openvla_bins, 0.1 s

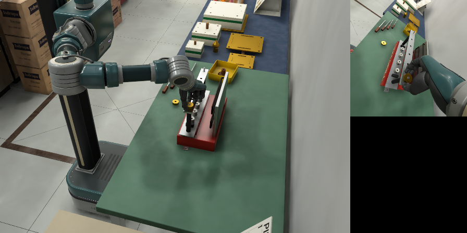R 49 -44 1172, 0 79 61, 49 -53 69, 29, tips 14 24 125, 24 67 125, 6 69 125, -10 43 56, -22 42 51. Base. Camera 918, 1 -76 -65

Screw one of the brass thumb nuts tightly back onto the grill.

128 128 128 128 95 103 102 128 128 128 128 128 128 128 128 128 128 127 129 128 127 130 128 128 128
